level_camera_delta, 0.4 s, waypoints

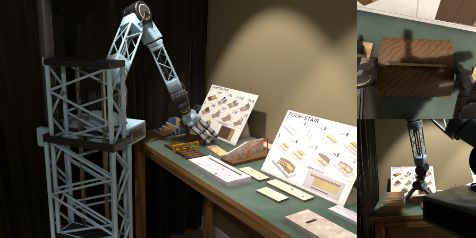R 116 630 2096, 40 87 30, 63 -2 -78, 152, tips 0 -93 176, 30 124 157, 0 90 178, -30 124 157. Camera 1505, 0 25 97, 100 -1 0

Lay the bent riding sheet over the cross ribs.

R500488500500500500491t500504502i500487510m500493503r500488509
